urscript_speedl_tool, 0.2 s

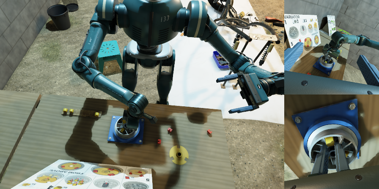R -40 787 350, -18 98 2, -9 0 -100, 14. L 308 517 348, -98 7 -19, -20 -18 96, 110. Base. Camera 1703, 2 83 56, 100 -2 0

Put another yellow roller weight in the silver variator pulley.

speedl(in_tool([0.000, 0.000, 0.000, 0.00, 0.00, 0.00]), a=5) # right
rq_move(190) # right
speedl(in_tool([0.000, 0.000, 0.000, 0.00, 0.00, 0.00]), a=5) # left
rq_move(0) # left
set_base([0.000, 0.000, 0.00])
